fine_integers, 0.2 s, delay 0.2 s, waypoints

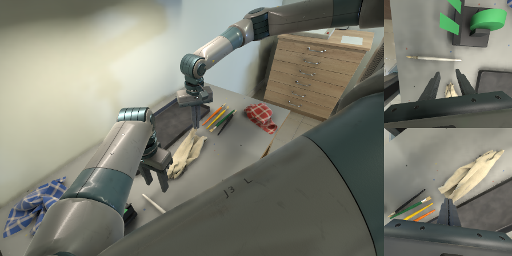R 562 70 858, 0 0 -100, 64 77 0, 2. L 498 365 852, 0 0 -100, 98 21 0, 50. Base. Camera 194 531 1378, 48 -56 -67, -79 -61 -5
56200,6990,85766,10608,29569,40,157,49762,36522,85205,-19780,-24394,44,4984,0,0,0

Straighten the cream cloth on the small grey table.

56179,6946,86211,10670,29562,-18,0,49756,36482,85245,-19765,-24402,-12,4984,-4,-71,-1
